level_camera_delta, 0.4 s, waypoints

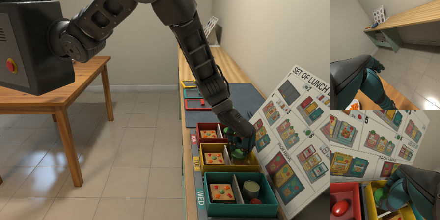R 220 440 596, 2 100 0, 74 -2 -68, 14, tips 15 26 124, 15 65 125, 6 44 74, -10 40 66. L -629 259 1332, 0 100 0, -49 0 -87, 96, tips 15 12 123, 21 -106 124, 4 -106 125, -13 -107 122. Base. Camera 495, -1 44 90, 100 3 0

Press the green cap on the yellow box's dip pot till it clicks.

R497508502501500502486t501505499i500498500m500500496r500500496 L497499501500500500500 B500500500
